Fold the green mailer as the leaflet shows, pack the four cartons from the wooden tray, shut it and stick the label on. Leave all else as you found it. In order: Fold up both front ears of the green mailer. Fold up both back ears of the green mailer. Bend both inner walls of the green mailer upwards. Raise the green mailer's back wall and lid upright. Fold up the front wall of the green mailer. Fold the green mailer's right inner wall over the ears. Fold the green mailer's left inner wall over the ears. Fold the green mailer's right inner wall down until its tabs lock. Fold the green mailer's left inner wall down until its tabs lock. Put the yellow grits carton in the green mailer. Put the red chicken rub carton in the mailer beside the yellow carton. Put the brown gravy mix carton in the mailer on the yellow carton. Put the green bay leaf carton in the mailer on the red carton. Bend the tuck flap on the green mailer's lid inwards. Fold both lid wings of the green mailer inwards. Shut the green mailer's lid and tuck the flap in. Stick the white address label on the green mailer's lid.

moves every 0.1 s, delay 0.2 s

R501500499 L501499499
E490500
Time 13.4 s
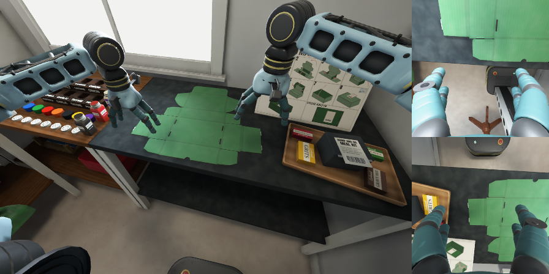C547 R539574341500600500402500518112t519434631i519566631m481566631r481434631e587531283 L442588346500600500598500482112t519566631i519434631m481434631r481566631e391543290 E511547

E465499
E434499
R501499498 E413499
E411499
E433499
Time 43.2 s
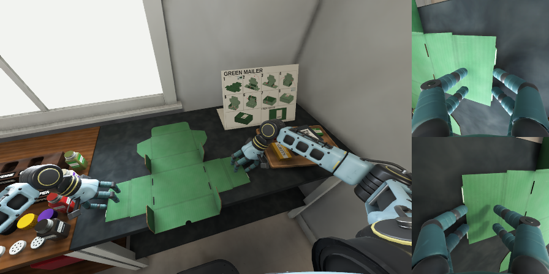C547 R536647345463592490411461475042t519472630i519529631m481530631r481471631e601585290 L410647309537592511411538475041t518528631i519471631m481471631r481528631e380583229 E485547

R492484498 L508485502t501500500
R492478497 L509479501r500499500
R490473495t500504499i500495499m500495499r500505499 L511474501t500498500i500502500m500502500r500498500
R486472494t500509498i500490498m500490498r500511498 L516472502t500492498i500509498m500509498r500489498
R481473493 L520472504m500509498
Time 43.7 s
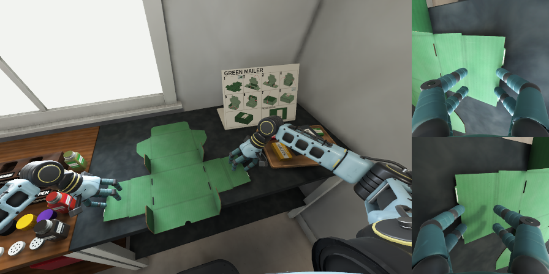C547 R533642344463592490411462475047t519466632i519529631m481530631r481467631e602584290 L413642309536593511411538474046t519534631i519471631m481471631r481534631e380583228 E485547

R475476492500499501500 L525475506
R472480491 L528480507t500491499
R479487493 L522488505
R491495497t500509499m500498499r500512498 L510495502t500491500i500502500m500502500r500488499
R510504502t500508499i500497499m500497499r500512498 L492504497t500491499i500503499m500503499r500488498
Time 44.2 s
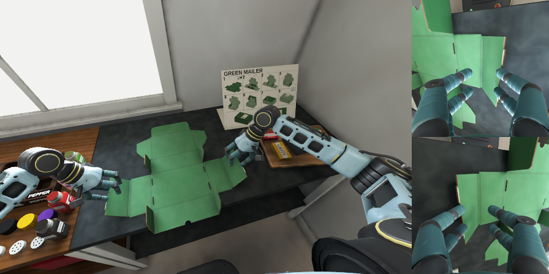C547 R526631342465593490411463474035t519469630i519520629m481520630r481469630e600583293 L419631312535593511410536474036t519532630i519480629m481479629r481532630e380581232 E485547

R525509506t500505500i500499500m500499500r500508499 L477509493t500492499i500504499m500504499r500488498
R534515509500501500500t500500501i500502501m500502501r500502501 L468515490500499499500t500496500i500501500m500502500r500492499
R535519508501501498500t500494502i500511502m500510502r500491502 L466519489500499502500t500507502i500489502m500489502r500508502
R525522505501500497500i500510502m500510502 L476523491499500503500t500508502
R513525501501500497500 L487525495500500503500
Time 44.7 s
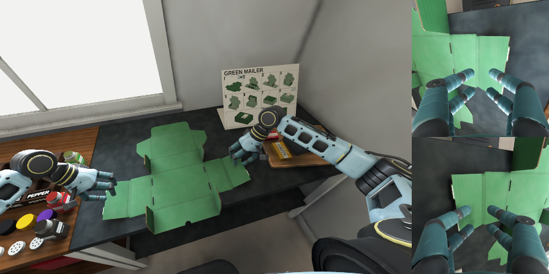C547 R533633343464593490411462475027t519477630i519520630m481520630r481480629e602582291 L413633309536593510411538474023t519521629i519482629m481482629r481518629e379580229 E485547

R504526501t500498500 L496526498499500503500
R500525500501500498500 L500525499
R499518499 L501518499
hold
hold
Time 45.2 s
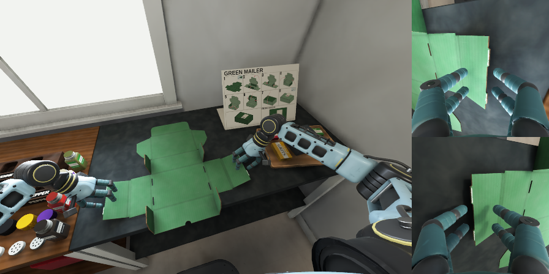C547 R537643345467594490410465474041t519471631i519529631m481529631r481471631e602583289 L409643308533594509410535474041t519529631i519471631m481471631r481529631e380582227 E485547

hold
hold
R489500497501500497500t500506500i500494500m500494500r500505500e495501506 L511500503500500503500t500494500i500505500m500505500r500494500
R477499494502500495500t500512500i500488500m500488500r500511500 L522499506499500505500t500488500i500511500m500512500r500488500e504504514
R469494491502500492500t500512500i500488500m500488500r500511500 L530494508498500508500t500488500i500511500r500488500
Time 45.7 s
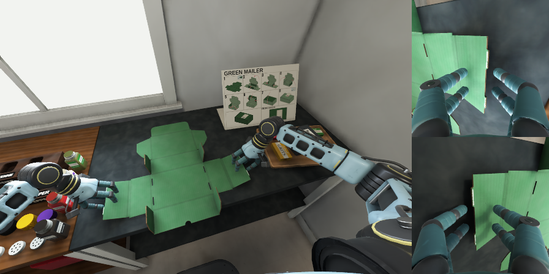C547 R537645345467594491410466474041t519471631i519528631m481529631r481471631e602584289 L409645308533594509410534474041t519529631i519471631m481471631r481529631e380582228 E485547

R466487490503500492500t500502500i500495499m500496499r500503500 L532487509498500509500t500495500i500509500m500505500r500495500
R468481490502500493500t500506497i500487495m500487495r500512496 L531481508498500508500t500501500i500504500m500505500r500496500
R470476490502500494500t500513493i500478488m500478488r500522489 L530475507499500506500t500495498i500505498m500506498r500494498
R472472491502500494500t500518491i500473485m500473485r500528485 L529471507498500505500t500485494i500517493m500519492r500481492
R473469491502500494500 L528469507498500506500t500479490i500527486m500527485r500470484
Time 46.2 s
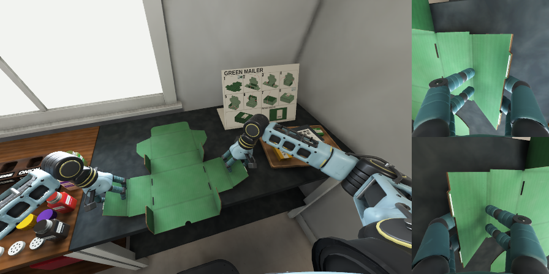C547 R525641341477597494407476473013t519484630i519513629m481513629r481484629e597585294 L420641311523597507407524473019t519519631i519483631m481483631r481518631e382584234 E485547

R472470491502500493500t500508497i500487493m500488494r500517492 L528470507498500507500t500484493i500521489m500521489r500476488
R470472490501500493500t500506498i500489494m500489495r500515493 L531472508498500507500t500494498i500508496m500509496r500488495
R467475490501500494500m500489494r500514493 L533475508498500506500t500498500i500504498m500504498r500494498
R465478489501499494500t500505498i500489494m500489494r500512494 L535478509498500506500t500500501i500501500m500501500r500497500
R464481489501499494500t500504498i500490494m500490494r500511495 L537481509498500505500t500502502i500498501m500499501r500500501
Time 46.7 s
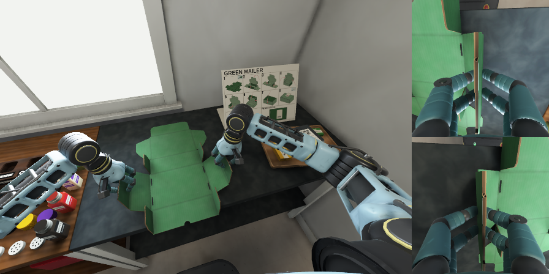C547 R514629338486599497405485473000t519491626i519505626m481505626r481491626e588585301 L431629315514599504405514472000t519508627i519494627m481494627r481508627e386584244 E485547

R462484488501499495500t500503499i500491495m500491495r500510496 L538484510499500505500t500503501i500496501m500497501r500503501
R462487488501500497500r500509496 L539487510t500504501i500495501m500496501r500504501
R461490488t500502499i500492495m500492495 L539491510500501502500t500501501i500497502m500499501r500502501
R462496487r500509496 L539495509m500500501
R463499488i500492496m500492496r500508497 L538499509t500495499i500503499m500505498r500495499
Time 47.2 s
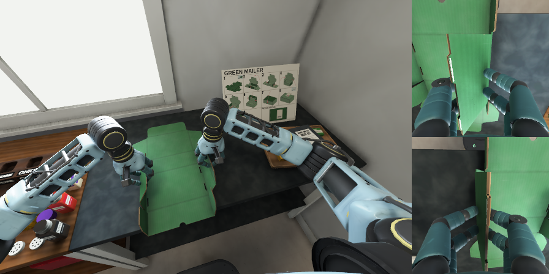C547 R500623334493600498404493473000t519490626i519505626m481506626r481491626e574585307 L446623319507600502404507472008t519513630i519489628m481489629r481513629e395585257 E485547

R473502491i500491495m500491495r500509497 L527501507t500496499i500502499m500504498r500496499
Rt500504499i500489493m500488493r500510495 L516501503t500498500i500501500m500501500r500498500
R494500497i500488492m500487492r500511495 Lt500499500i500498501m500499501r500500501
Lt500499500i500497501m500498501
Rr500510496 Lt500499500i500497501m500498501r500501500
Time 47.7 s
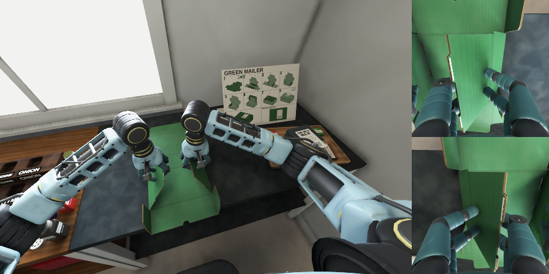C547 R489622331494600498404493473000t519490626i519506626m481507627r481491626e563586309 L457623322506600502404506473008t519513631i519489629m481490629r481513630e403586265 E485547

Ri500488493r500509496 Lm500498501
R505499500t500502499i500493496m500493496r500505498 L495499498t500499500i500499500m500499500
R516499503t500501500i500499500m500499500r500501500 L485499495t500499500i500501500m500501500r500499500
R527499506t500498500i500502500m500502500r500498500 L474499492t500502499i500499499m500499499r500501500
R535499509t500496500i500504500m500504500r500496500 L466499489500499499500t500504499i500497499m500497499r500504500
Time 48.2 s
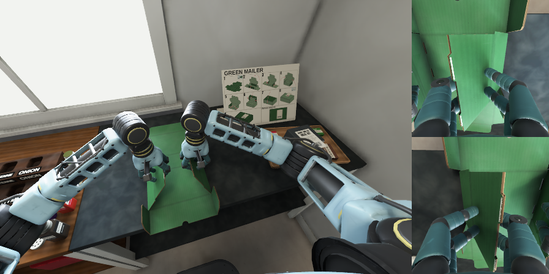C547 R489622331493600498404493473000t519490626i519506626m481507627r481491626e563586309 L456623321507600502404507473012t519514631i519486630m481487630r481514631e403586265 E485547

R539499510500500502500t500496500 L462500488500500498500t500509499i500492500m500492500r500509500
R541500510499500503500t500498500r500498500 L460501488501500497500t500507500i500493501m500492501r500509500
R541502511499500504500 L459502487501500497500i500494501r500508500
R542505511498500504500t500501500 L459505487501500496500m500496501r500504500
R539501510499500503500 L461500488i500498501r500501500
